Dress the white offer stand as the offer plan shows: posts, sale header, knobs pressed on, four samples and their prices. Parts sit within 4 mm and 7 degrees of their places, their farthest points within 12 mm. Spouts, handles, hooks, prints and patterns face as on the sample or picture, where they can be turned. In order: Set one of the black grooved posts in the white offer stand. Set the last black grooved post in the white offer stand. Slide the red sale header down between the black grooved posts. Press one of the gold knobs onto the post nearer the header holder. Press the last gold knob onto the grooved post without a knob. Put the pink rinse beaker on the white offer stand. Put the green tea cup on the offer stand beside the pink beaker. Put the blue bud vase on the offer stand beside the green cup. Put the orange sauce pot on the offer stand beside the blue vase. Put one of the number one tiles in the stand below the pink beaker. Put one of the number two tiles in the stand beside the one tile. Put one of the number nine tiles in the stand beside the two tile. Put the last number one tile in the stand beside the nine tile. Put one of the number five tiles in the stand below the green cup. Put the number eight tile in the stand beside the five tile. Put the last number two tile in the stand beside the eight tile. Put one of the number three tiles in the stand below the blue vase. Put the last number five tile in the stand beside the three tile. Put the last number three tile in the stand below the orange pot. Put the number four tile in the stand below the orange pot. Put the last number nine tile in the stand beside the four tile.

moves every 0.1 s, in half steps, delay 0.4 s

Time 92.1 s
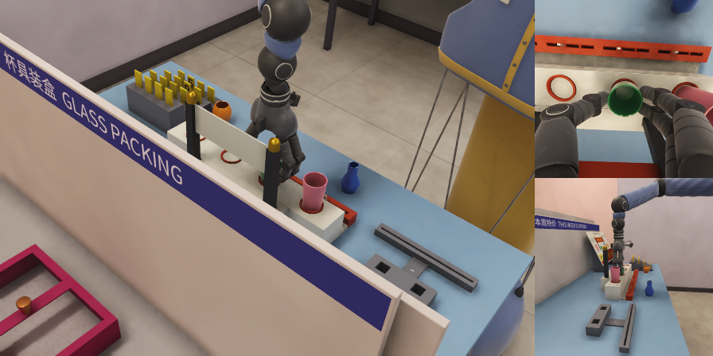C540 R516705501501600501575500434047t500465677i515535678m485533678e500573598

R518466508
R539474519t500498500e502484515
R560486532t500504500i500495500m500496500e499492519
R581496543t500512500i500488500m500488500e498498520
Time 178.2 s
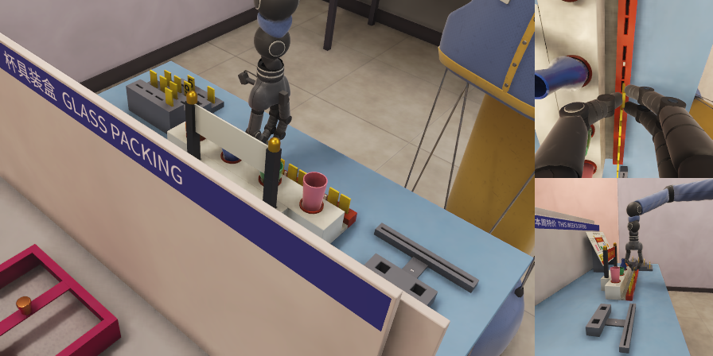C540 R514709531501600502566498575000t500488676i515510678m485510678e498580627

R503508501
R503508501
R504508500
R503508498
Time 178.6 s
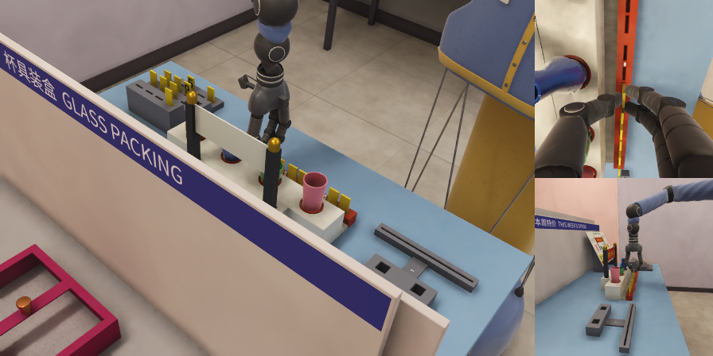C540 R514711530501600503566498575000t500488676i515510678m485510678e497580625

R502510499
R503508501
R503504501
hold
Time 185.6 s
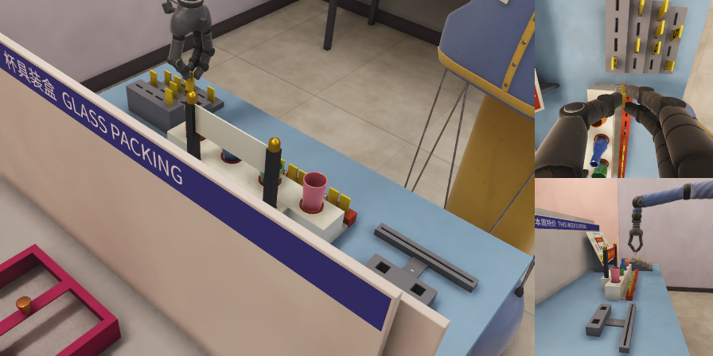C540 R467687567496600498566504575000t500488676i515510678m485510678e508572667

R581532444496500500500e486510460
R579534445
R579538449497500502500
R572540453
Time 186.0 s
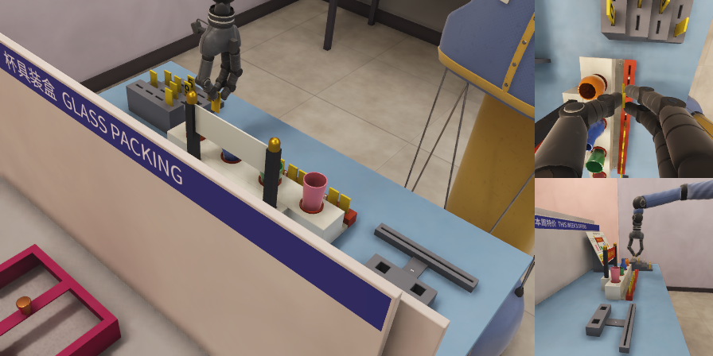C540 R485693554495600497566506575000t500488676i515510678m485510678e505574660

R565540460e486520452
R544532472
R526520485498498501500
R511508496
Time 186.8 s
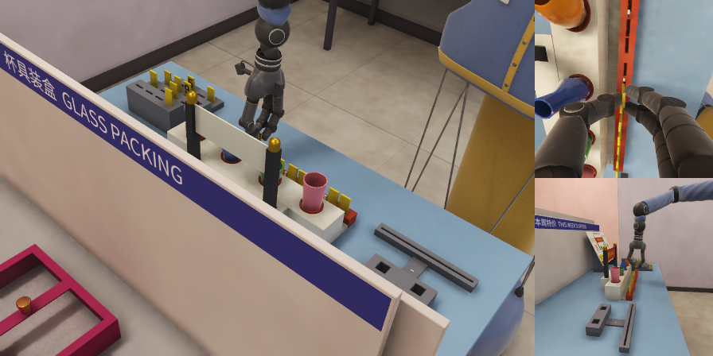C540 R509708537493600494565509575000t500488676i515510678m485510678e499580640

R503504498500504500500
R502508499
R502508499498504501500
R502508499498504501500
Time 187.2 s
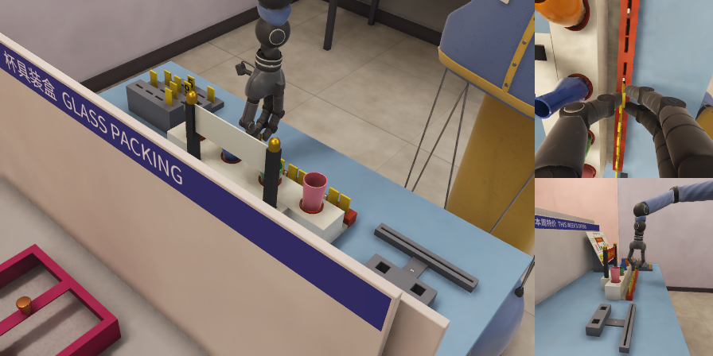C540 R509708537493600494565509575000t500488676i515510678m485510678e499580640

R503508501
R504508500500502500500
R504508500
R502508499
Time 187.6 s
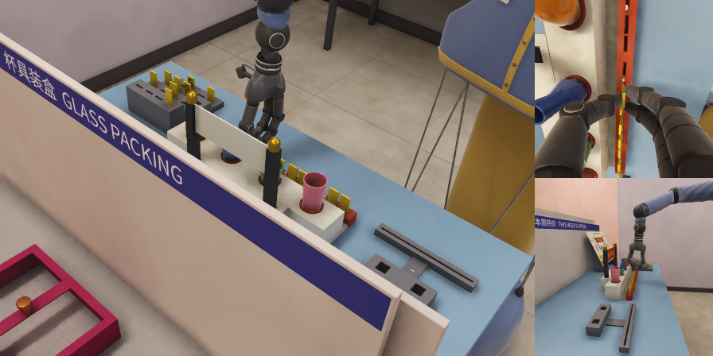C540 R509710537493600493567510573000t500488676i515510678m485510678e499581640

R501506497
R501502497
R501502497
R501502497
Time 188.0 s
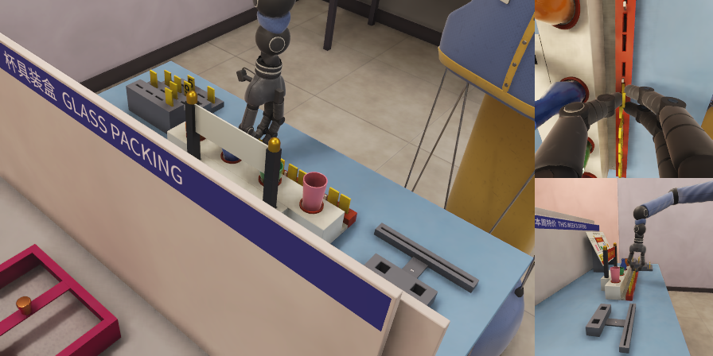C540 R509713537493600493568510573000t500488676i515510678m485510678e499583640

R501504497
R501506497
R501506497
R501502497
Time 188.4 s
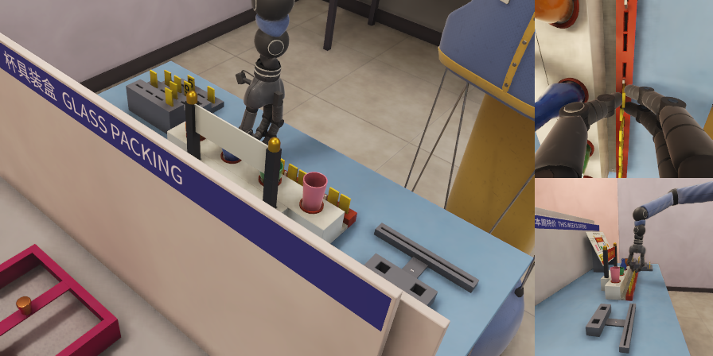C540 R509714536493600493568510573000t500488676i515510678m485510678e498584639

hold
hold
Rt500507497i500495498m500495498
R502496499t500502499i500498499m500498499
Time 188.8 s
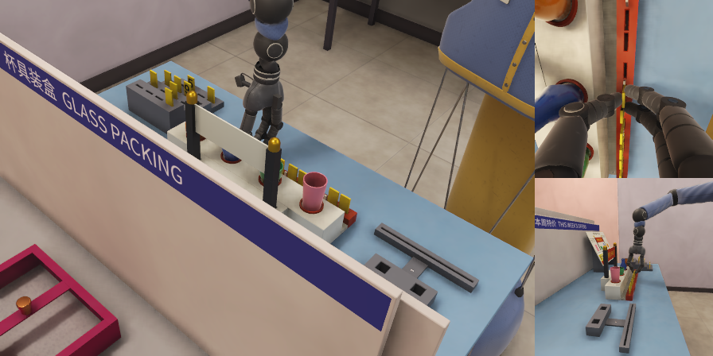C540 R508716536493600493568510573000t500488676i515510678m485510678e498585638

R502494499t500499500i500501500m500501500
R503492501t500498500i500502500m500502500
R504484500t500497500i500503500m500503500
R503474501500502500500t500497500i500504500m500504500
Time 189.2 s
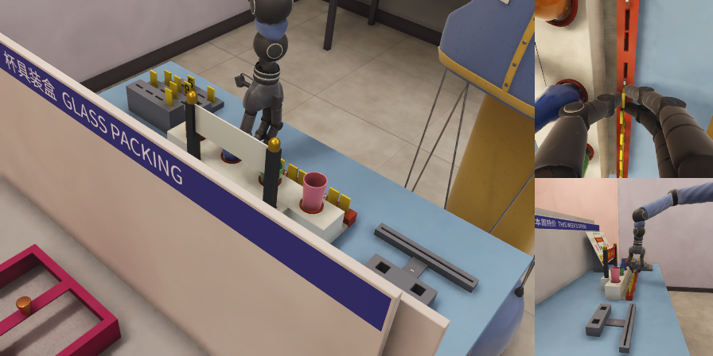C540 R508716536493600493568510573000t500488676i515510678m485510678e498585638

R498468508499510498500i500504500e506484518
R495470519499522498500t500498500m500503500
R487476538498540497500i500502500
R477484553497556495500t500499500i500502500
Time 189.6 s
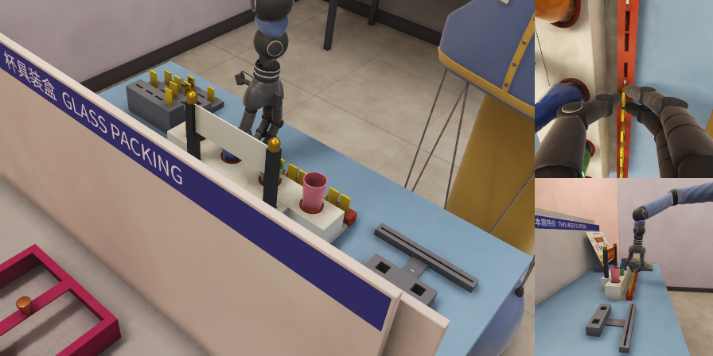C540 R508714536493600493568510572005t500485676i515512678m485513678e498584639

R473488560494562494500
R473490560494564494500e518512575
R472492558497564495500e518510566
R472492558497564495500e519516565
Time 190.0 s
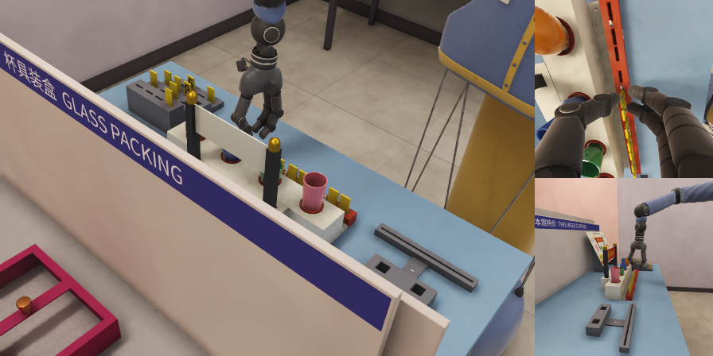C540 R506708542493600493583509555011t500482676i515516678m485516678e500582645

R473494560497562495500e522516570
R471494561495562496500e525516566
R471496561495564496500e526518564
R473496560497564495500e526518564
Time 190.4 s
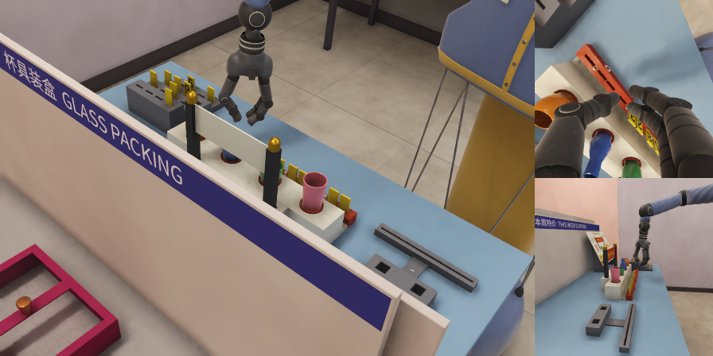C540 R499707555494600493599507509012t500482676i515517678m485516678e504584661

R473496560496564493500e527516558
R472496558495562496500
R469498558495562496500
R469498558497564495500
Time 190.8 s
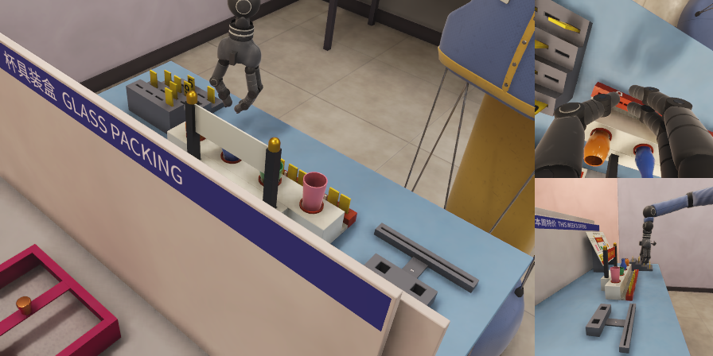C540 R492707569494599492592502461012t500482676i515517678m485516678e509587676

R470498559497564495500
R469498558497562495500e528512548
R467498559495564496500e528510539
R468500556495564496500
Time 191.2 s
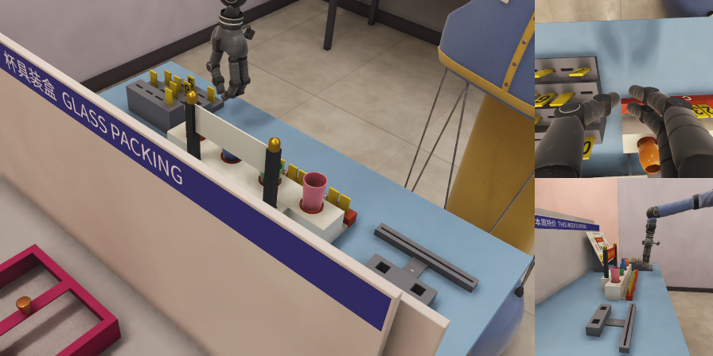C540 R486706582494599491564497423012t500482676i515517678m485516678e516591689

R468502556497562495500
R465500555497562495500
R464502553497564495500
R463504552495564496500e520508526
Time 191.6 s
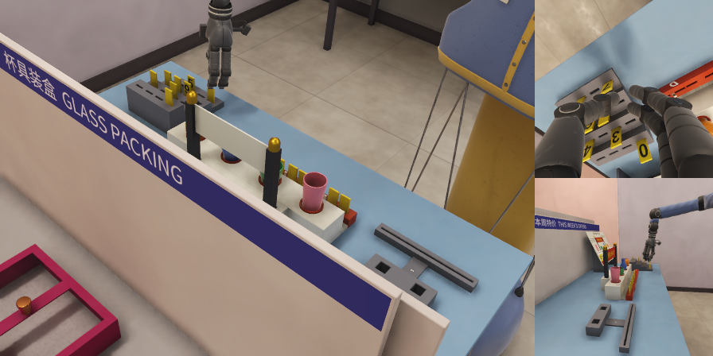C540 R478707595494599490520492402012t500482676i515517678m485516678e522593699

R458506548495562496500
R458506539497558495500
R466508522498544497500
R476506507499530498500
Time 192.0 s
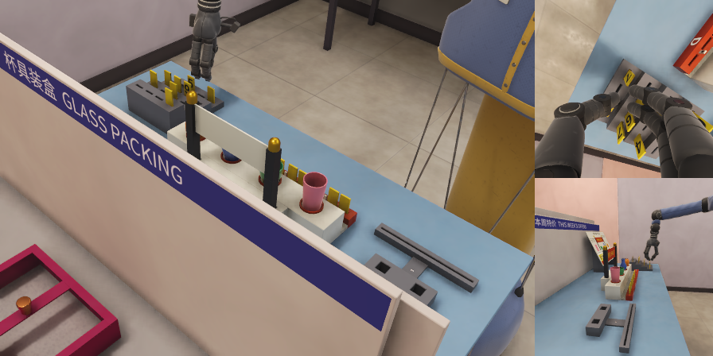C540 R470708607493599491472489405012t500482676i515517678m485516678e527597706

R490502499500516500500
hold
hold
R503496501
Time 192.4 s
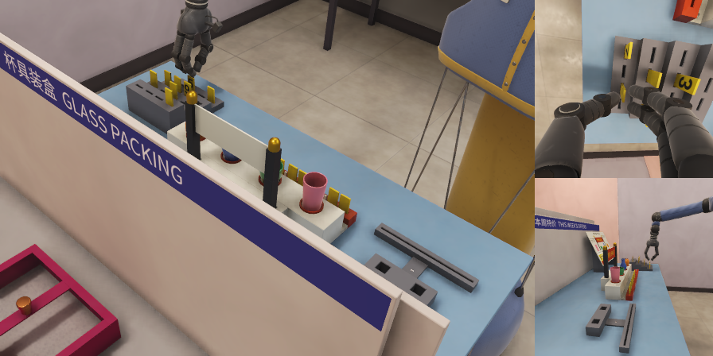C540 R461710614493599490438488423012t500482676i515517678m485516678e529598708

hold
hold
R503510501499498503500
R504522500
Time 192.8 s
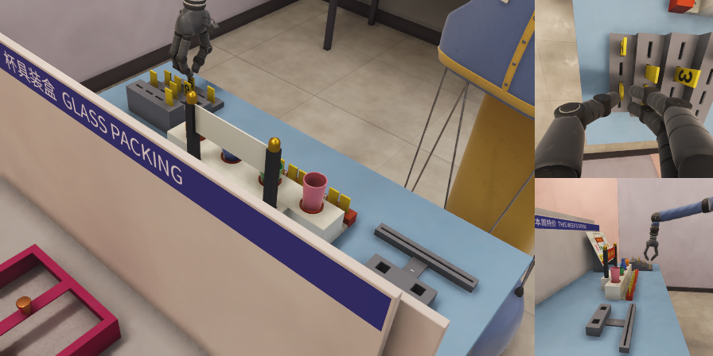C540 R461711614493599491434488426012t500482676i515517678m485516678e528598707

R504526500
R504524500t500504500i500497500m500497500
R503516501i500496500m500496500
Rt500505500i500496500
R502498499t500505500i500496500m500496500
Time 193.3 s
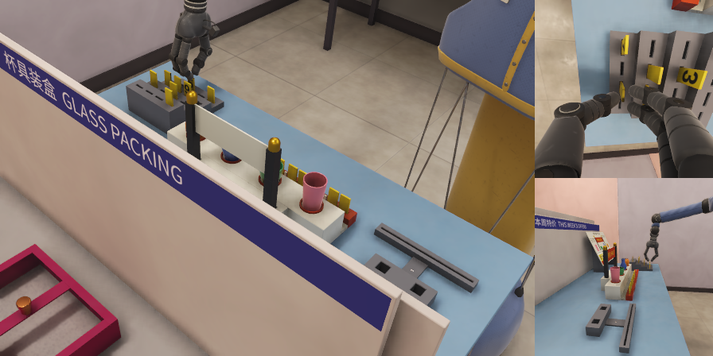C540 R461714614492599491435488425012t500482676i515517678m485516678e528599708

R504498500t500504500i500496500m500496500
Rt500499500i500496500m500496500
R503494501t500502499i500499499m500499499
R502482499t500506497i500497498m500497498
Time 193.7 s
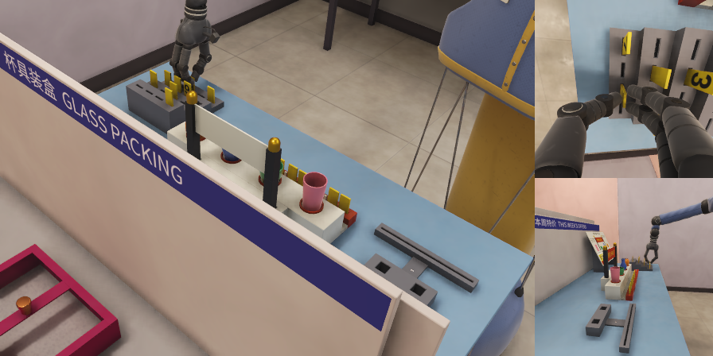C540 R461718615492599490435488425005t500486676i515514678m485513678e528600707

R503468498500496500500t500511495i500495497m500495497
R506450494501480502500e503484501
R508438490501462502500i500494498m500494498
R517438478501446502500t500508497
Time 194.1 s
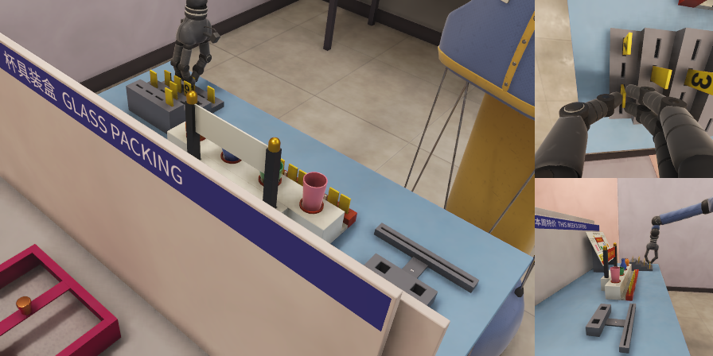C540 R461718615492599490435487425002t500487677i515511678m485511678e528600707

R528446465504436502500
R536456454504432502500
R539464447504432502500
R540474446504432502500e477482469
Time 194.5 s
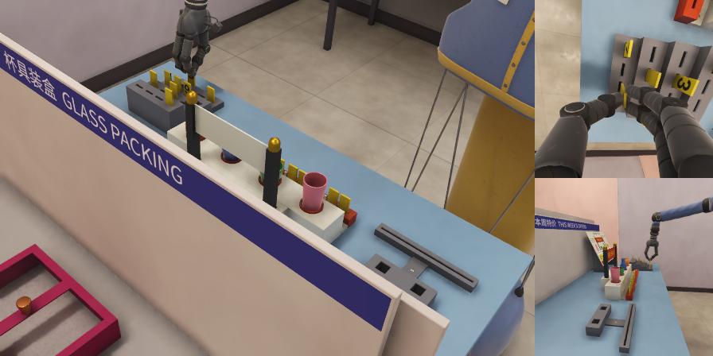C540 R461708614492599489447487416000t500489676i515511677m485511677e529597708

R542480445504432502500e476478467
R543484443503432501500e474482464
R545488442503432501500e474486464
R543492443501432502500e475488461
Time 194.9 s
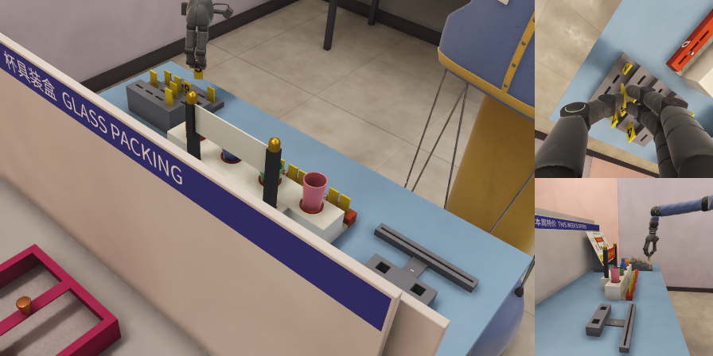C540 R468699604496599489494488401000t500489676i515512677m485511678e526594705

R542494441502432503500e473482453
R542498441502432503500
R541498439503434501500
R541500439503434501500
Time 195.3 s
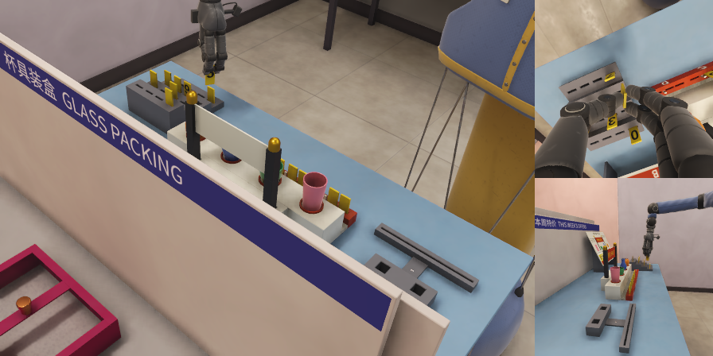C540 R477696592500600490544491411000t500489676i515512677m485511678e521590697

R541502439502432503500e472484440
R539506440502432503500e473484437
R539506440502432503500e473486435
R538510438501432502500e474492432
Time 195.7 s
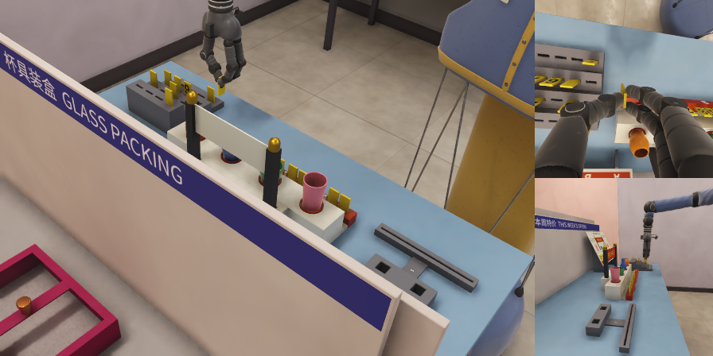C540 R485696579503600493583493444000t500489676i515512677m485511678e514586686

R537512437501432502500e475490426
R535516438502432503500
R531518438502432503500
R523522440502434503500
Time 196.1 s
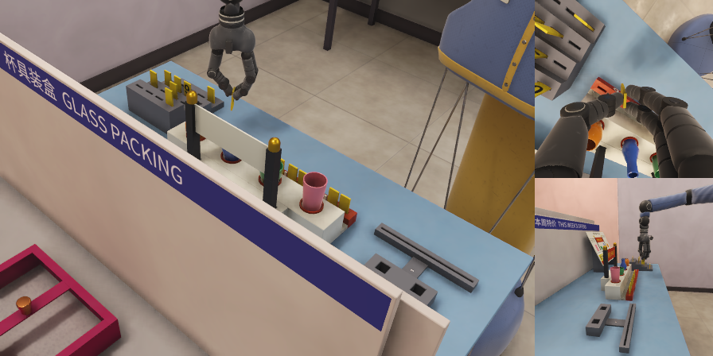C540 R493698566504600497600496493000t500489676i515512677m485511678e508582671

R516526444501438502500e484502428
R505526458501450502500e488500444
R496520473501464502500
R497508488501482502500
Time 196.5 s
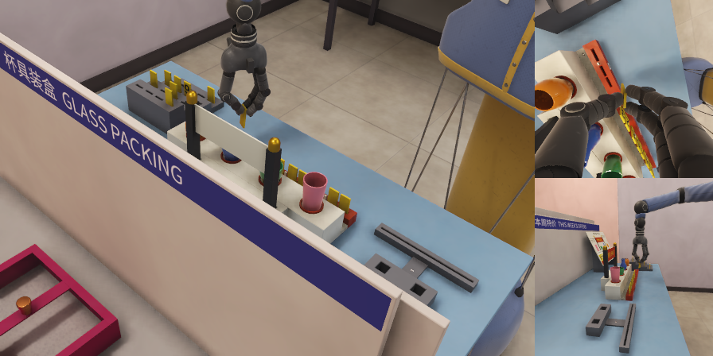C540 R500702552503600500590497544000t500489676i515512677m485511678e502580654

R501500497498494501500
R503496501498500501500
hold
hold
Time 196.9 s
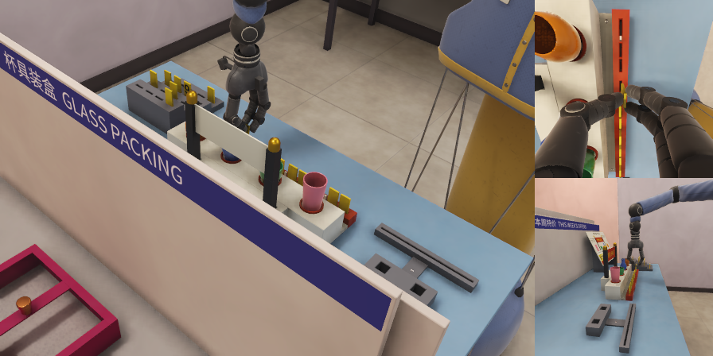C540 R501708543501600503567497574000t500489676i515512677m485511678e499579640

R502502499500502500500
R503506501
R504508502500504500500
R503508501
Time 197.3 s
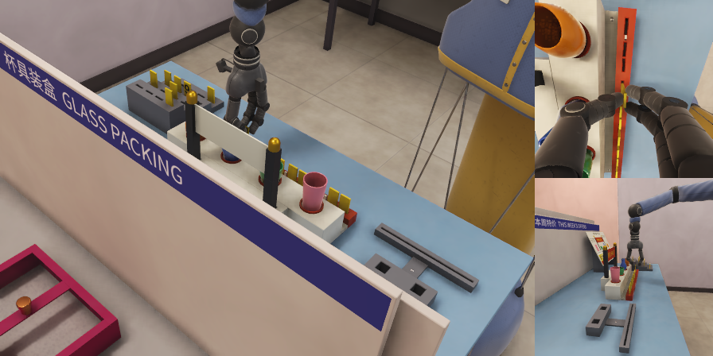C540 R501708543501600503565497576000t500489676i515512677m485511678e499580640

R503508501500504500500
R504508500
R503508501
R503508501
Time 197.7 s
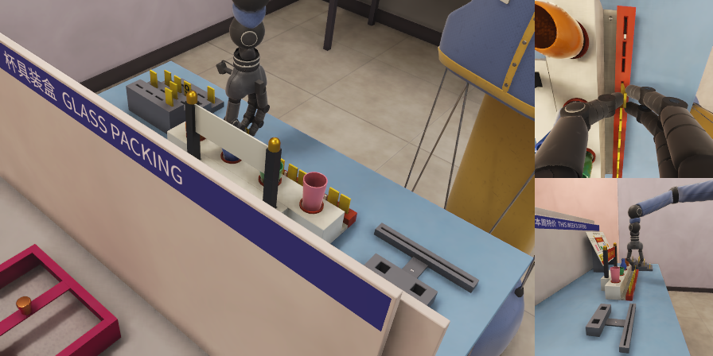C540 R501710543501600503567497575000t500489676i515512677m485511678e499581640

R502508499
R501508497
R501508497498500501500
R501508497
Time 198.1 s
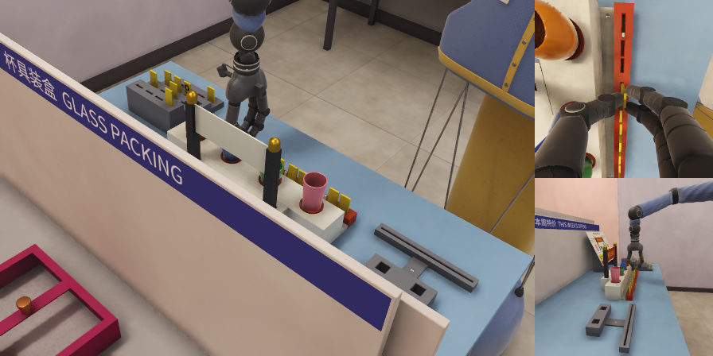C540 R501712543501600503568497573000t500489676i515512677m485511678e499582640

R502506499
hold
R503500498
hold
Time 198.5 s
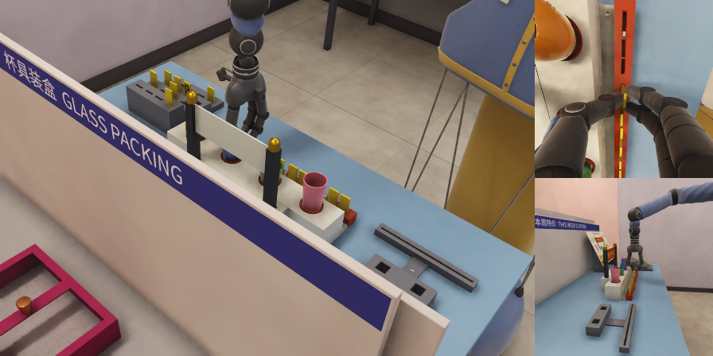C540 R500715543501600502568497573000t500489676i515511677m485511678e498584639

hold
R503496501t500505498i500496499m500495498
R503494501t500501500i500499500m500499500
Rt500499500i500501500m500501500
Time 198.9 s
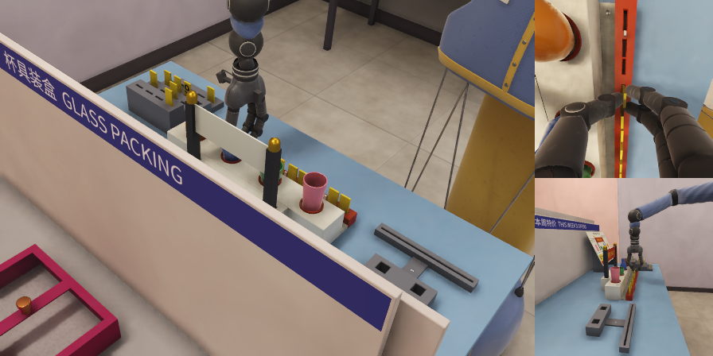C540 R500716542501600502568498573000t500489676i515511677m485511678e498585639

R502492499t500498500i500502500m500503500
R503482498t500497500i500504500m500504500
R502472499t500497500
R495466507t500496500
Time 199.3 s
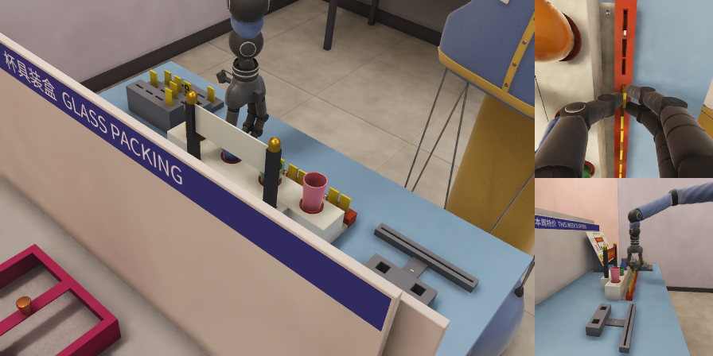C540 R500716543501600502568498573001t500488676i515512678m485512678e498585639

R486466520
R470468540t500498500i500501500m500501500e511484542
R455470558e515486561
R443470573500498500500t500499500i500501500e518494575
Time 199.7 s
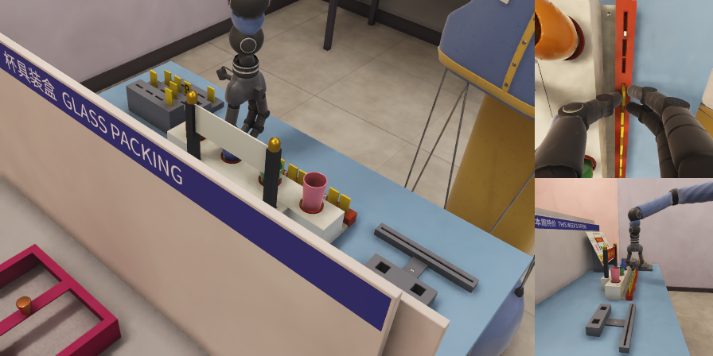C540 R500713542501600502568498573007t500485677i515515678m485515678e499583640

R437474578e520498574
R434476578e520502570
R433478576501498502500e519504561
R431480575e520502558
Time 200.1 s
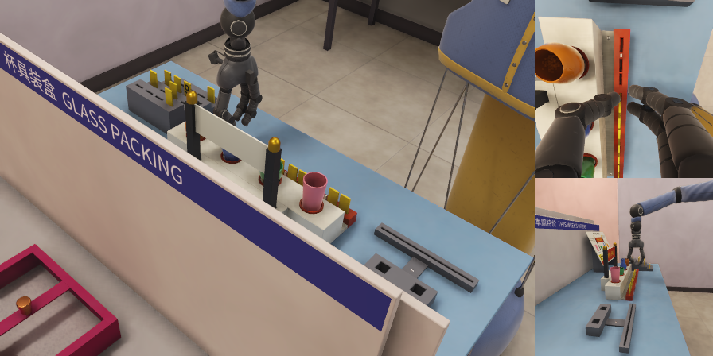C540 R494706551501600502568498573011t500482677i515516678m485516678e501579650

R429484574e519504552
R427486573501500502500e515504538
R425490567e512502528
R430494550501498502500
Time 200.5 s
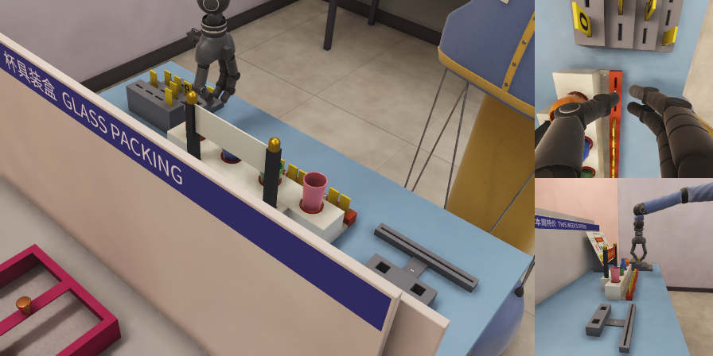C540 R479701568501600501567498574012t500482677i515517678m485517678e506579665

R439498534
R454504513
R471506498
R490502494
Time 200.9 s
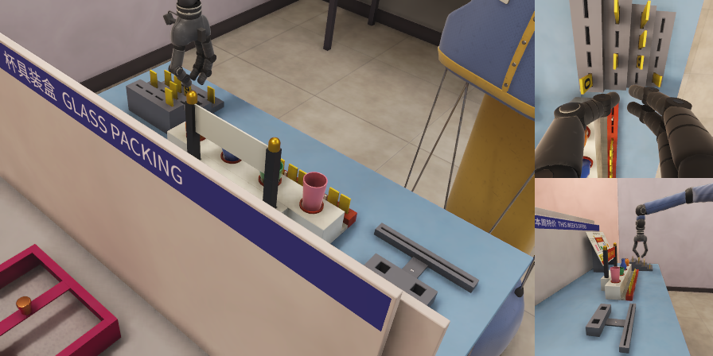C540 R463699584501600501566498575012t500482677i515517678m485517678e510579675

R500498496499500503500
hold
R503496501
R503498501
